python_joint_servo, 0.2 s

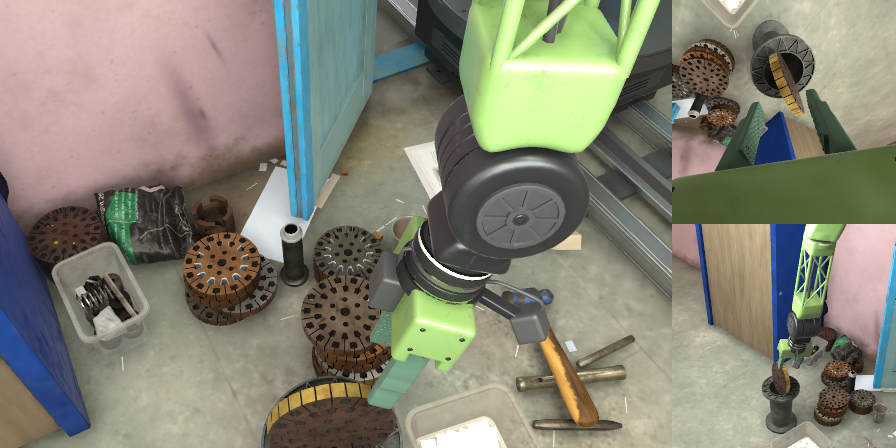R joints -7 69 104 70 -14 4, 876 50 336, 24 -20 -95, 91 40 14, 55. Torso joints 427. Camera 1135 138 880, -56 -29 -78, -47 88 0
arm.servo_j([-0.129, 1.197, 1.816, 1.220, -0.250, 0.071])
arm.gripper.move(0.055)
torso.move(0.427)

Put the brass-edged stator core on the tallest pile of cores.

arm.servo_j([-0.147, 1.213, 1.821, 1.141, -0.343, 0.051])
